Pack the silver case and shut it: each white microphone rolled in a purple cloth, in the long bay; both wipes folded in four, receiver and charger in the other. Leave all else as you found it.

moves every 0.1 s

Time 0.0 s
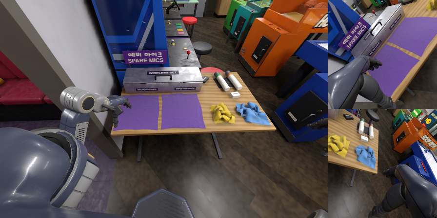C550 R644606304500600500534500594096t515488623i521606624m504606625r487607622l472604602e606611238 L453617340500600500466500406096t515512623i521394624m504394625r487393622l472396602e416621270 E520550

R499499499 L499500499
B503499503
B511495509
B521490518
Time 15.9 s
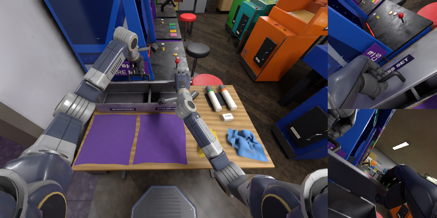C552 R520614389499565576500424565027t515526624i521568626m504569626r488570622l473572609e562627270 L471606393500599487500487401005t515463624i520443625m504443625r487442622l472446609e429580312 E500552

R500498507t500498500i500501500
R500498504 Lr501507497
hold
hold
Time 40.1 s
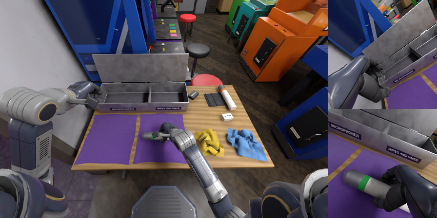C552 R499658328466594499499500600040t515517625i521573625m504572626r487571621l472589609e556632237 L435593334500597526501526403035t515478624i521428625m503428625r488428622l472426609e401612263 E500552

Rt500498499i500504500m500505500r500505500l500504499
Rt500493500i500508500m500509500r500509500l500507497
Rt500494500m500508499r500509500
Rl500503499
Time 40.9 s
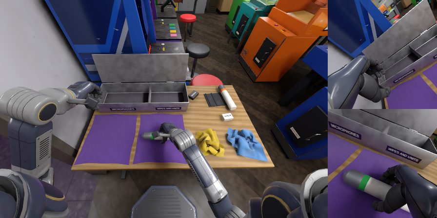C552 R499658328466594499499500600056t515511624i521582625m504582625r487583621l473591608e556632237 L435593334500597526501526403035t515478624i521428625m503428625r488428622l472426609e401612263 E500552

Rt500501500l499497501
Rl500497500
hold
Rl500498500
Rl500498500
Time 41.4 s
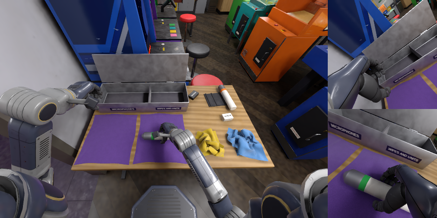C552 R499658328466594499499500600056t515511624i521582625m504582625r487583621l472586609e556632237 L435593334500597526501526403035t515478624i521428625m503428625r488428622l472426609e401612263 E500552

R500497499
R500492499
R501486499
R501480499
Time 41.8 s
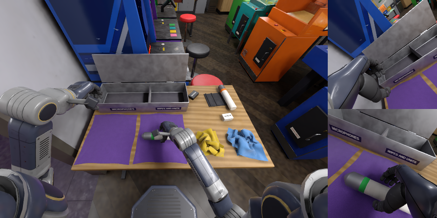C552 R499654328466594499499500600056t515511624i521582625m504582625r487583621l472585609e556633239 L435593334500597526501526403035t515478624i521428625m503428625r488428622l472426609e401612263 E500552

R502478498500499498500
R504479495500497496500
R506480492501495495500
R507483490501495495500
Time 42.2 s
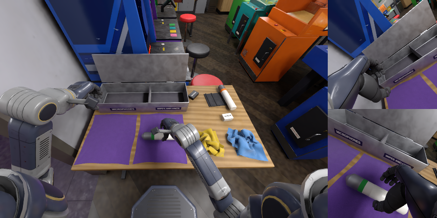C552 R501645326471596499494499600056t515511624i521582625m504582625r487583621l472585609e557633243 L435593334500597526501526403035t515478624i521428625m503428625r488428622l472426609e401612263 E500552

R508487490500496495500
R507491492500497496500
R505495495
hold
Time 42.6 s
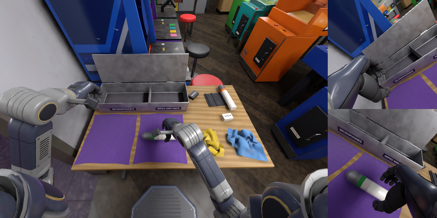C552 R503642323476597498491500600056t515511624i521582625m504582625r487583621l472585609e557633243 L435593334500597526501526403035t515478624i521428625m503428625r488428622l472426609e401612263 E500552

hold
hold
R503499495500499499500t500508500i500492500m500492500r500492500l500491500 L507505495499501500500t500498500r500501500
R505499492500497498500t501502500i500499500m500499500r500494500l500494500 L513511491498503501500t500493499i500503500m501502500
R507500488501496497500t501511499i500494500m500498500r500494500l500495500 L520518486498505501500t500498500i500501500m501501500e510512488
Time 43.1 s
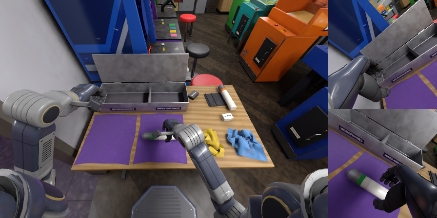C552 R504642322477597497489500599047t515516625i521578625m504578625r487577621l472578609e557633241 L438596332500597524498524403032t515476624i521429625m504428625r488428622l472426609e403614262 E500552

R509501485501495497500t500504500i500495500m500495500r500495500l500495500 L524523483497506500500t500493499i500503500m500502500
R510501484501495496500t500504500i500495500m500495500r500495500 L526526482496506500500t500504500i500499500m500500501
R509502486502495496500t500503500i500495500m500495500 L525527482496506501500t500504500
R508503486502495496500t500502500i500499500m501500500e492496477 L525528483496507501500t500505501m500499500
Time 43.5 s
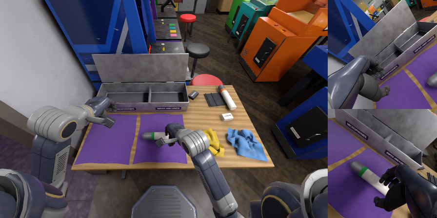C552 R508642316483599498481499598038t515521624i521573625m504574625r487572621l472574609e555632233 L448607325501598519490519402031t515475624i521430625m504429626r488428622l472426609e412622254 E500552

R508503486501495496500t501512498i500494499m500497500e492495478 L524528483496507500500
R507503488501495497500t500501500i500499500 L521525484496506500500e535516470
R506503489501495497500t500505499i500496500 L519522486497505501500e528510473
R506503490501496497500t499495501i500502500 L518521487497505501500e506501476
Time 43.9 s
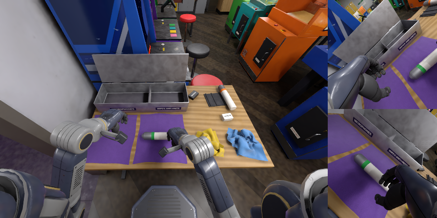C552 R511644311488599499474498596029t516526624i521569625m504571625r487571621l472573609e553630224 L458619318502599513481514403033t515477624i521429625m504429625r488428622l472426609e426629242 E500552

R505503490501496497500 L519523487497506500500e476490479
R505504490501496497500i500502500 L519526484497506500500e457480484
R505506488501495496500 L522528481497506500500e449473492
R506507487502495496500 L525529478497507500500e451469503
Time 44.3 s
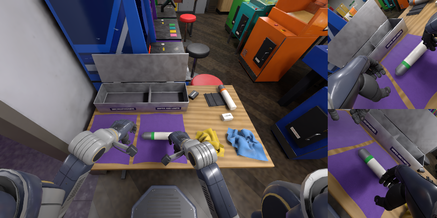C552 R514646307493600499467498595033t515523624i521571625m504571625r487571621l472573609e552627217 L466629312502600509472509404033t515477624i521429625m504429625r488428622l472426609e411622235 E500552

R506510487502494497500 L526531478497507501500e458471515
R506512488501494498500 L524531480497506501500e468476524
R505514492501495498500 L520532484497506501500e476480528
R503515495502496498500 L515533488497506500500e485486519
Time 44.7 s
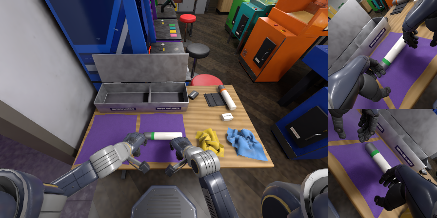C552 R516651302497600501459498591033t515523624i521571625m504571625r487571621l472573609e551623208 L476644304501600504463504407033t515477624i521429625m504429625r488428622l472426609e396611244 E500552

R501514497501497498500 L508531493498505500500
R500513498 L503528496
R500511499 L501522498500501500500
R501508499 L500516499
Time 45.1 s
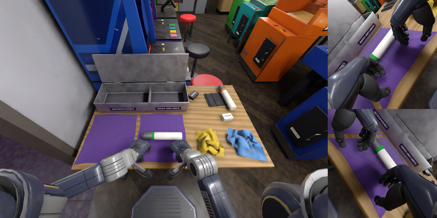C552 R516657302499600502457498590033t515523624i521571625m504571625r487571621l472573609e551622205 L478656302501600502458503409033t515477624i521429625m504429625r488428622l472426609e394609246 E500552

R501504499 L500508500
L500502500
hold
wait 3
R500499500
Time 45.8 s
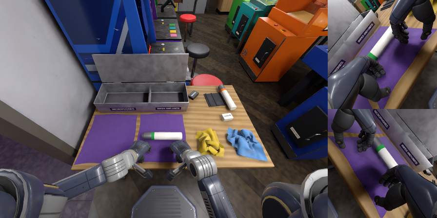C552 R516658302499600502457498590033t515523624i521571625m504571625r487571621l472573609e551621205 L478658302501600502458503409033t515477624i521429625m504429625r488428622l472426609e394609245 E500552

hold
hold
hold
R500501500 L501501499
R500503500 L501503499
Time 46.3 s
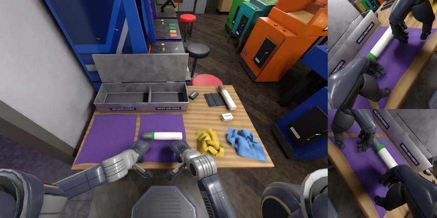C552 R516658302499600502457498590033t515523624i521571625m504571625r487571621l472573609e551622205 L478658302501600502458503409033t515477624i521429625m504429625r488428622l472426609e394609245 E500552

R501503499 L500503499
R501503499 L500503499
R500503499 L500503499
R500503499 L501503500
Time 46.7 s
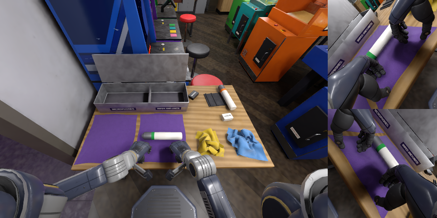C552 R516660302499600502457498590033t515523624i521571625m504571625r487571621l472573609e551621205 L478660302501600502458503409033t515477624i521429625m504429625r488428622l472426609e394609245 E500552

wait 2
R501501499
hold
R500502500
Lt500499500
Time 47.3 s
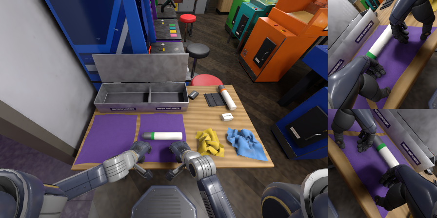C551 R516660302499600502457498590033t515523624i521571625m504571625r487571621l472573609e551621205 L478660302501600502458503409034t515478624i521429625m504429625r488428622l472426609e394609245 E500552

hold
hold
Rt500505500i500496500m500495500r500495500l500495500 Lt500495500i500504500m500505500r500506500l500505500
hold
Ri500496500m500495500r500495500l500495500 Lt500495500m500505500r500506500l500505500
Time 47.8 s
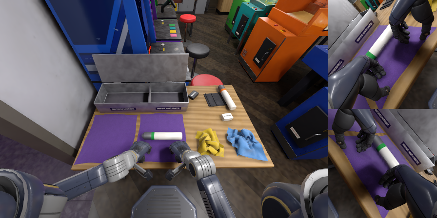C551 R516660302499600502457498590027t515525625i521567625m504567625r487567621l472569609e551622205 L478660302501600502458503409026t515474624i521433625m504433625r488434622l472430609e394609246 E500552

Rt500506500i500496500m500495500r500495500l500495500 Lt500495500i500504500m500505500r500506500l500505500
Ri500496500m500495500r500495500l500495500 Lt500495500m500505500r500506500l500505500
Rt500506500i500496500m500495500r500495500l500495500 Lt500495500i500504500m500505500r500506500l500505500
R501502500t500507499i500496500m500495500r500495500l500495500 Lt500495500i500504500m500505500r500506500l500505500
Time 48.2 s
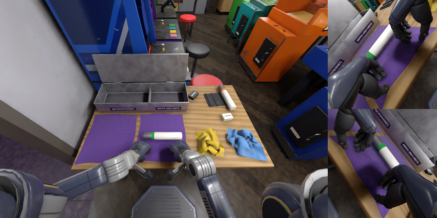C551 R516660302499600502457498590019t514528625i521562625m504561625r487561621l472563609e551622205 L478660302501600502458503409016t515469625i521437625m504439625r488441622l472436609e394609246 E500552

Rt501507499i500496500m500495500r500495500l500495500 Lt500495500i500504500m500505500r500506500l500505500
R500502500t500507499i500495500m500495500r500495500l500495500 Lt500495500i500504500m500505500r500506499l500505500
Rt500505500i500495500m500495500r500495500l500495500 Lt500494500i500504500m500505500r500506499l500505500
Rt500504500i500495500m500495500r500495500l500495500 Lt500494500i500504500m500505500r500505500l500505500
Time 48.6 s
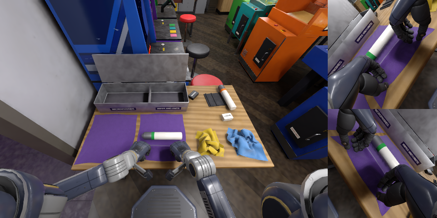C551 R516660302499600502457498590007t515534624i521557625m504555625r487555622l472557609e551621205 L478660302501600502458503409005t514463625i521442625m504445626r488448621l472443609e394609246 E500552

Rt500505500i500495500m500495500r500495500l500495500 Lt500494500i500504501m500506500r500504500l500505500
Rt500506500i500495500m500495500r500495500l500495500 Lt501494500i500504501m500506500r500504500l500505500
Rt500506500i500495500m500495500r500495500l501495500 Lt501493500i500506500m500506500l500505500
Rt501506500i500494499m500496500r500496500 Li500508499l500504500
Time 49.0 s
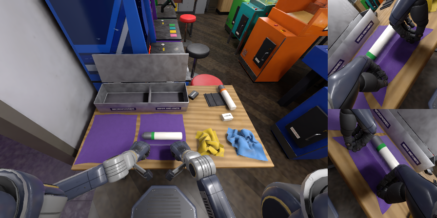C551 R516660302499600502457498590000t514539625i521551626m504548626r487549622l472550609e551621205 L478660302501600503458503409000t515458626i521447626m504452626r488453622l472449609e394609246 E500552

Rt501507500 Lt500494499i500508498
Rt501508500l500499500 Lt501492497m500503498
Rm500498499 Lt501487496i499507498m500504498
Rt501510497i499494498m501497499 Lt501485495i499508497
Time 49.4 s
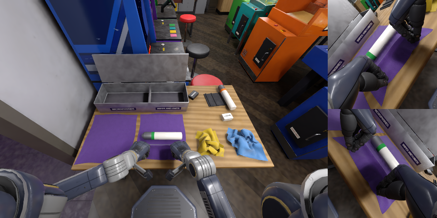C551 R516660302499600502457498590000t514540626i522550626m503548626r487547622l473549609e551621205 L478660302501600503458503409000t515457625i522449626m503453626r488453622l472451609e394609246 E500552

Rt501515495i499492497m501496498
Rt502515495
Rt502515495i499492497
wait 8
R501498500 L500498500
R501495500 L500495499
